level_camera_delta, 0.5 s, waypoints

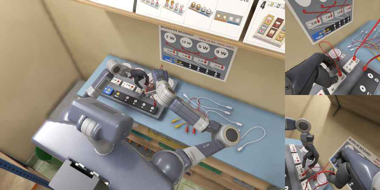R -18 921 691, -7 89 44, -13 -45 88, 6, tips 17 32 105, 18 62 108, 6 44 75, -10 40 66, -21 39 59. L -96 1088 782, 23 93 -29, -77 -1 -64, 24, tips 15 -27 125, 24 -66 125, 6 -66 125, -10 -40 66, -21 -39 60. Base. Camera 1202, -8 83 55, 100 9 0

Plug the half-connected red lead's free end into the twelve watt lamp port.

R499500500500500500499t500500501i500500500m500500500r500500500l500500500 L514523487501500500494t500495500i500504500m500505500r500500500l500500500 B499500500
